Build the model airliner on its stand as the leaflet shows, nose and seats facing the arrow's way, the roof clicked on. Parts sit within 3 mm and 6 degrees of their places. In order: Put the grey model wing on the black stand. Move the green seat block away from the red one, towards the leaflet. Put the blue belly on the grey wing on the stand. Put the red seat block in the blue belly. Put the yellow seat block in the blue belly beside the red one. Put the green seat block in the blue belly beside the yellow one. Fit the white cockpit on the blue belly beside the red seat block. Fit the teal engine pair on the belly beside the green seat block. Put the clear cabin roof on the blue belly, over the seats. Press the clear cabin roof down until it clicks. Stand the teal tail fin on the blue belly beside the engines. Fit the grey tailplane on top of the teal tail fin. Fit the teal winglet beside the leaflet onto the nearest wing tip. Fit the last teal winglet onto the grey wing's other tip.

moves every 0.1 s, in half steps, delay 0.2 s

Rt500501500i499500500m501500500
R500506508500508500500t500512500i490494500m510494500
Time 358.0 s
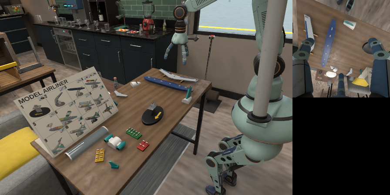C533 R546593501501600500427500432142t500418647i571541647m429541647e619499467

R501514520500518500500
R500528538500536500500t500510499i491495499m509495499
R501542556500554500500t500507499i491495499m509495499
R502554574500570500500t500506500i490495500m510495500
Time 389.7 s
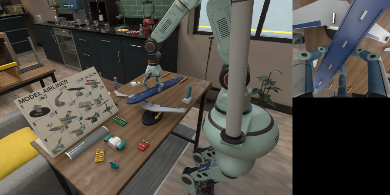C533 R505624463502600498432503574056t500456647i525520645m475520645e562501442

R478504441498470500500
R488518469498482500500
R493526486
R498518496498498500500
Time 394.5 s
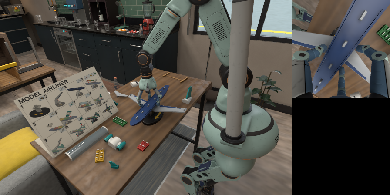C533 R499634446506600494413509549085t500450647i544525647m456525647e551505441

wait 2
R500480498
R500460492500494500500t500506500i495497500m505497500
R496456470502478500500t500512500i490494500m510494500
R491462444502460502500t500512500i490494500m510494500
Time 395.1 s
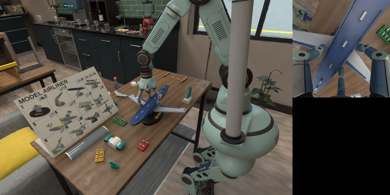C533 R499629446506600494412508548082t500451647i543524647m457525647e554504440

R485466415502440504500t500511500i490494500m510494500
R484470397502426504500t500504499i494497499m506497499
R481470385500418504500t500503500i496498500m504498500
R481472381500414504500t500505499i495497499m505497499
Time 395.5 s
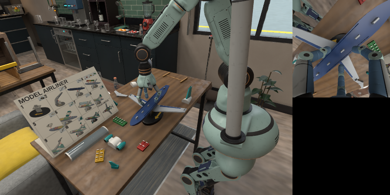C533 R496621429505600499400506507056t500465647i531518647m469518647e558501434

R481480381498412506500t500510498i489494497m511494497
R481492387498416504500t500500501i500501500m501500500
R484516403496428504500t500497501i503502501m497502501
R487544423496444502500t500495501
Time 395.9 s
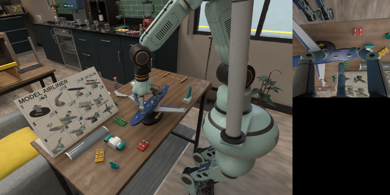C533 R492617403502600502417503445040t500471646i524514645m476514645e556502426

R491566450498464502500
R494578472498480502500
R497584488498490500500
R500584496
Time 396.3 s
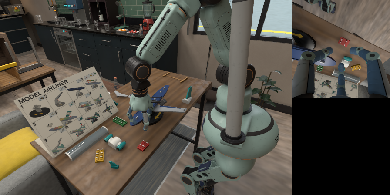C533 R490628391500600501436501423051t500466647i529517647m471517647e546507419

R500568500
R500546500
R500522502
hold
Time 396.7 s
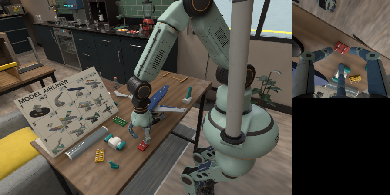C533 R490645390501600500438501421051t500466647i529517647m471517647e537514415

R502500500
hold
hold
hold
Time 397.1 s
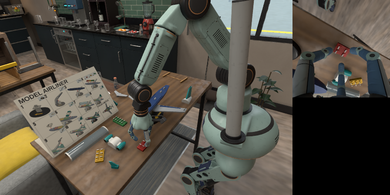C533 R490646390500600500438501421051t500466647i529517647m471517647e537514415

R496514502
R494528502
R496534502
R498534502t500501500i499499500m501499500
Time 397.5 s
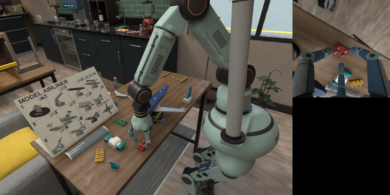C533 R490650391501600500438501421051t500466647i529517647m471517647e535516415

R498530500t500504499i495497499m505497499
R500522500t500501500i500499500m500499500
R500512500t500504499i496497499m504497499
Rt500500501i501501501m499500501
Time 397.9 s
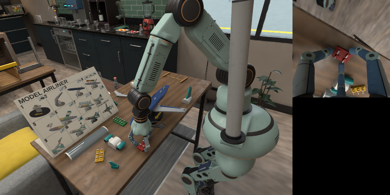C533 R489655391501600500438501421046t500469646i526515646m473515646e531519413

Rt500511501i491495501m509495501
Rt500501500i499500500m501500500
Rt500505498i494496498m506497498
Rt500506496i490494495m510495495
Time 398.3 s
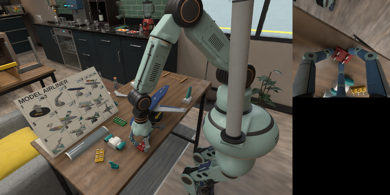C533 R489655391500600500438500421041t500472647i525514647m475514647e531519413

Rt500508497i488494495m511494495
Ri489495496m510495496
hold
Rm510495497
hold
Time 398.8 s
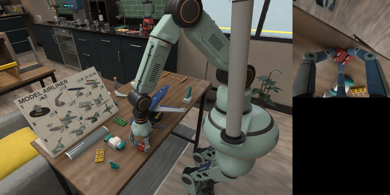C533 R489655391500600500438500421038t500474645i524513646m476513646e531520413

R500492500
R500476500
R500452500
R502428502
R500414502
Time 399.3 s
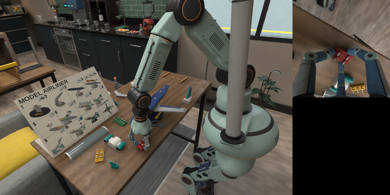C533 R489648391500600500438500421038t500474645i524513646m476513646e534516415

R500410500
R500412506500498500500
R501416522500496500500
R503430546500494500500
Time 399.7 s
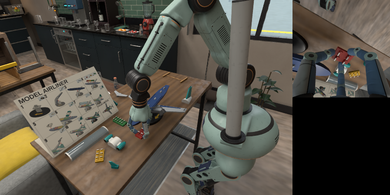C533 R489630391500600500439500421038t500474645i524513646m476513646e546507419

R504450574500492500500
R504474596500490500500
R504496606502488500500
R504510598502488498500
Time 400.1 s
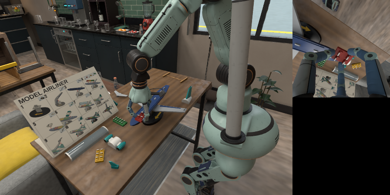C533 R490619409499600499445499417038t500474645i524513646m476513646e555502427

R505520580502490498500t500505499i489496497m511496496
R503526552502494500500
R502530526
R500526508
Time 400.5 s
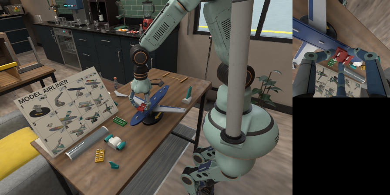C533 R491623424500600500450500413038t500473646i524513646m476513646e555502432

hold
hold
hold
hold
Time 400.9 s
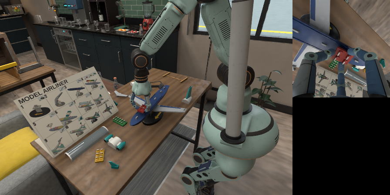C533 R491626425500600500450500413038t500474646i524514646m476513646e553503432

R500500500500498500500
hold
hold
R496508500
R494514498
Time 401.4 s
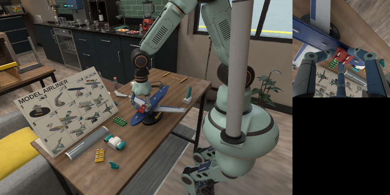C533 R491626425500600500451500413038t500474646i524514646m476513646e553503432

R494510500500498500500
R498506500
R500506500
R500508500
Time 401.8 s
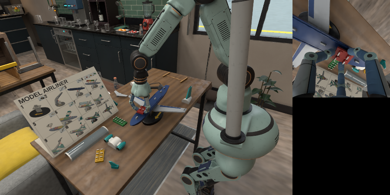C533 R490628425500600500452500412038t500474646i524514646m476513646e551504432

R500508500
hold
hold
hold
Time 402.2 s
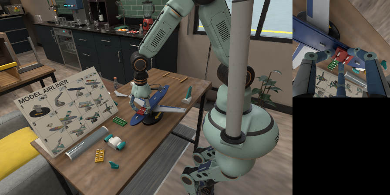C533 R490629425500600500452500412038t500474646i524514646m476513646e550505432

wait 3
Rt500503499i494498498m506498498
Rt500499500i499500500m501500500
Rt500498500i502501500m498501500
Rt500496500i503502500m497502500
hold
hold
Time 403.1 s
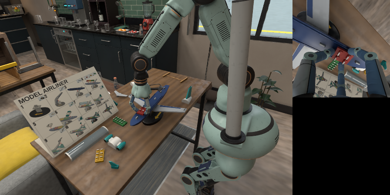C533 R490629425500600500452500412044t500470646i526515646m474515646e550505432

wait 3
Ri501500500
hold
hold
R500484500t500499500i501501500
R498464498t500497500i502501500m498501500
R489446491500496500500
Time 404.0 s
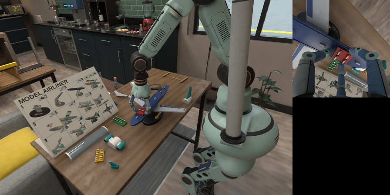C533 R490629425500600500452500412046t500469646i527515646m473516646e551504432

R479442481500492500500i501501500
R460464464500486500500
R443494449500478500500
R428522438500474500500
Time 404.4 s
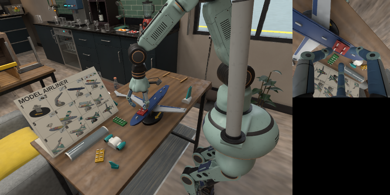C533 R485617420500600500457500410051t500466646i529517646m471517646e554503431

R422536433500472500500
R420542429500470500500
R420544429498470502500
R420544429498470502500
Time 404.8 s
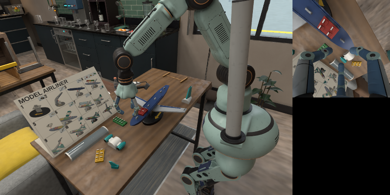C533 R469624406501600501477501403051t500466646i529517646m471517646e538512423

R422542431500472502500
R420544431500472502500
R422544433498472502500
R434546444498476502500
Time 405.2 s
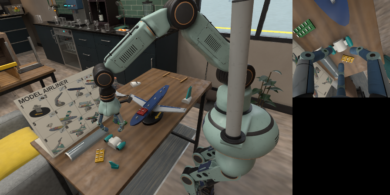C533 R451633390501600501499501400051t500466646i529517646m471517646e523528414

R451546457500482502500
R472544476500488502500
R489536491
R496518500
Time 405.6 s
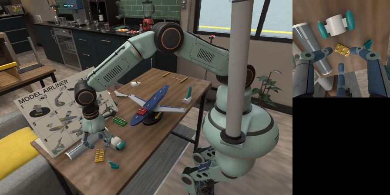C533 R441643380501600501514501401051t500466646i529517646m471517646e514543407

R500506502
hold
R500500500
hold
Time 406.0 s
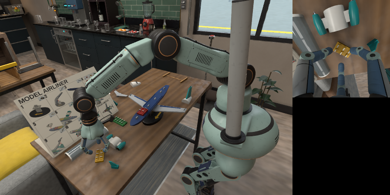C533 R440646380500600500514500401051t500466646i529517646m471517646e513544407

hold
R498514500
R496528500
R496534500
R498534502
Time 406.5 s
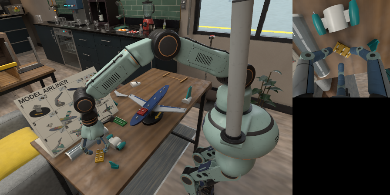C533 R440649380500600500514500401051t500466646i529517646m471517646e512546406

R500530502t500503499i496498499m504498499
R502520500t500502500i498499500m502499500
R502512500t500502500i497498500m503498500
Ri500500501m500500501
